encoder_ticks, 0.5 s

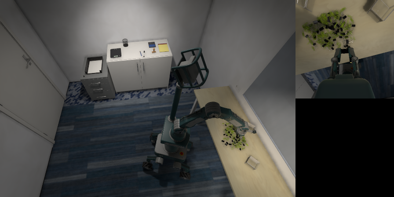R joints -7 24 105 0 32 0, 564 67 939, 31 4 -95, 12 -99 0, 18. Base. Camera -96 -621 2236, -16 56 -81, 97 24 -2
1968,2318,3245,2050,2418,2051,18,0,0,2048

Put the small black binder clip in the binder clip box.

1966,2318,3245,2045,2417,2056,0,17,-64,1944
